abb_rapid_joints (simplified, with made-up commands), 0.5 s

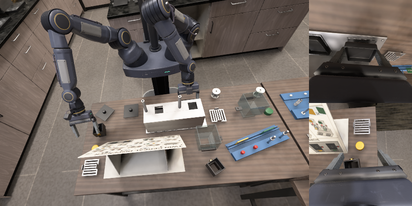R joints 28 37 -5 99 48 11 95, 549 -414 112, 57 5 -82, 6 -100 -2, 104. L joints -50 65 -51 135 149 31 -126, 399 160 58, 45 0 -89, 0 100 0, 89. Torso joints 572. Base. Camera 896 22 832, -56 -7 -83, 6 99 -13
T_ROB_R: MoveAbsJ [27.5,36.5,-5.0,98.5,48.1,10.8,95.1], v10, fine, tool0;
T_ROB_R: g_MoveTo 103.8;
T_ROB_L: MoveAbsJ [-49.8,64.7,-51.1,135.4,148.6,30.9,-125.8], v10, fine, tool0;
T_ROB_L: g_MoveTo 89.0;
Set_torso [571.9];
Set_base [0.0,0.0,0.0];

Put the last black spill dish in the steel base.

T_ROB_R: MoveAbsJ [10.6,52.7,-25.1,75.3,45.6,20.7,116.2], v300, fine, tool0;
T_ROB_L: MoveAbsJ [-50.0,64.6,-51.1,135.6,148.7,31.0,-125.9], v10, fine, tool0;
T_ROB_L: g_MoveTo 79.0;
Set_base [0.1,0.1,0.0];
